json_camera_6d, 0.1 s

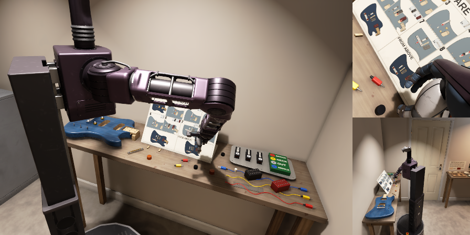R 105 148 941, -7 89 44, -2 -45 89, 29, tips 13 19 104, 20 60 106, 5 60 105, -8 34 55, -18 32 50. Base. Camera 657, 7 -90 -44
{"arm": {"position": [0.105, 0.148, 0.941], "rotation": [-0.998, -0.052, -0.047, -0.019, -0.446, 0.895], "gripper": 0.029, "thumb": [0.013, 0.019, 0.104], "index": [0.020, 0.060, 0.106], "middle": [0.005, 0.060, 0.105], "ring": [-0.008, 0.034, 0.055], "little": [-0.018, 0.032, 0.050]}, "base": [0.000, 0.000, 0.000]}

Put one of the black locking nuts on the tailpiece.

{"arm": {"position": [0.103, 0.174, 0.953], "rotation": [-0.998, -0.050, -0.046, -0.020, -0.439, 0.899], "gripper": 0.029, "thumb": [0.013, 0.019, 0.104], "index": [0.020, 0.060, 0.106], "middle": [0.005, 0.060, 0.105], "ring": [-0.008, 0.034, 0.055], "little": [-0.018, 0.032, 0.050]}, "base": [0.000, 0.000, 0.000]}
